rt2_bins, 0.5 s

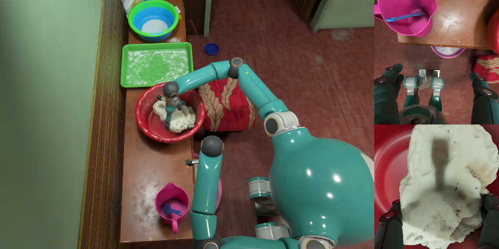R 554 -453 29, -2 0 -100, -54 -84 1, 126, tips 0 -63 149, 12 81 141, -12 82 140. L 431 -86 241, 0 0 -100, 0 -100 0, 126, tips 0 75 145, 12 -74 147, -12 -74 147. Camera 530 312 1382, -2 -47 -88, -100 5 0

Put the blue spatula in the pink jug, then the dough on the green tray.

0 128 128 128 128 128 128 89 128 135 126 128 119 132 128 121 132 128 128 128 128 128 128 0 128 128 128 128 128 128 128 128 128
